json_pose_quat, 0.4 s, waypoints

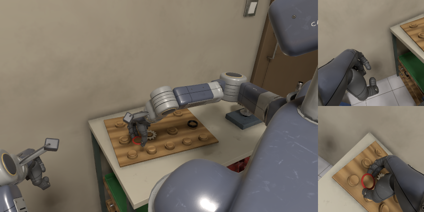R 509 -13 880, 1 0 -100, 100 -10 1, 38, tips 15 19 124, 23 73 125, 6 72 125, -10 42 58, -22 41 53. L 502 304 912, 6 -33 -94, -98 15 -11, 11, tips 17 -28 107, 18 -65 108, 6 -44 74, -10 -40 66, -21 -39 60. Base. Camera -21 383 1405, 63 -58 -51, -66 -75 4
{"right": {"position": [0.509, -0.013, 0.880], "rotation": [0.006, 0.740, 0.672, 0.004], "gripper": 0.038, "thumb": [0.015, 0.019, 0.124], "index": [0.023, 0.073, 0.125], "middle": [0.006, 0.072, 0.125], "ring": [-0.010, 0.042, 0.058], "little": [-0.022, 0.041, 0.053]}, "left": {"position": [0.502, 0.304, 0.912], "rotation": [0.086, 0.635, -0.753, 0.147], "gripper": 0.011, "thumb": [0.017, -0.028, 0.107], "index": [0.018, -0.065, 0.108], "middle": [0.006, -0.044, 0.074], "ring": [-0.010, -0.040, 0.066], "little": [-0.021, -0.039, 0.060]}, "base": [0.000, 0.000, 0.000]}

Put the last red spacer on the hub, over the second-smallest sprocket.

{"right": {"position": [0.488, -0.104, 0.902], "rotation": [0.006, 0.740, 0.672, 0.002], "gripper": 0.023, "thumb": [0.015, 0.032, 0.122], "index": [0.023, 0.066, 0.124], "middle": [0.006, 0.066, 0.124], "ring": [-0.010, 0.043, 0.056], "little": [-0.022, 0.042, 0.052]}, "left": {"position": [0.502, 0.303, 0.912], "rotation": [0.086, 0.635, -0.753, 0.146], "index": [0.018, -0.066, 0.108]}}
